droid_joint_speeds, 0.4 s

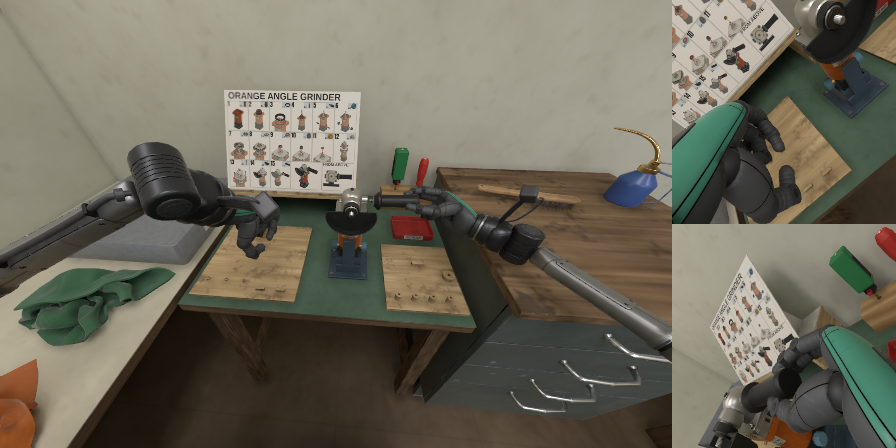R joints 36 58 -36 95 156 -25 -5, 584 -170 223, 8 100 1, 100 -8 0, 21, tips 14 29 124, 24 65 125, 6 65 125, -10 43 56, -22 42 51. L joints 64 56 -49 130 55 -86 47, 462 136 203, 1 0 -100, -96 27 -1, 7, tips 18 -31 106, 18 -63 108, 6 -44 74, -10 -40 66, -21 -39 59. Torso joints 226. Base. Head 0 31. Camera 154 0 516, 77 0 -64, 0 -100 0

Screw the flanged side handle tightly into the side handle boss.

[-0.11, -0.10, 0.13, -0.01, -0.03, -0.01, 0.00, 0.94, 0.000, 0.000, 0.000, 0.000, 0.000, 0.000, 0.000, 0.000, 0.000, 0.000, 0.000, 0.000, 0.000, 0.000, 0.000, 0.00, 0.00, 0.00, 0.00, 0.00, 0.00, 0.00, 0.92, 0.000, 0.000, 0.000, 0.000, 0.000, 0.000, 0.000, 0.000, 0.000, 0.000, 0.000, 0.000, 0.000, 0.000, 0.000, 0.000, 0.000, 0.000, 0.000, 0.00, 0.00]
